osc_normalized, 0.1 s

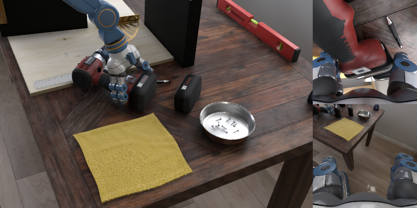R 393 -35 947, 34 81 -49, 94 -33 10, 115, tips 0 -72 116, 15 70 117, -15 70 117. L 313 600 818, 39 0 -92, 30 94 13, 115, tips 0 72 116, 14 -66 119, -16 -67 119. Camera 642 -267 1546, -21 72 -66, 95 32 4

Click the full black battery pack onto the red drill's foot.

[0.000, 0.000, 0.000, 0.000, 0.000, 0.000, -1.00, 0.000, 0.000, 0.000, 0.000, 0.000, 0.000, 0.000, 0.000, 0.000, -0.015, 0.011, 0.037, 0.000, 0.000, 0.000, -0.96, 0.000, 0.000, 0.000, 0.000, 0.000, 0.000, -0.002, -0.006, -0.003]
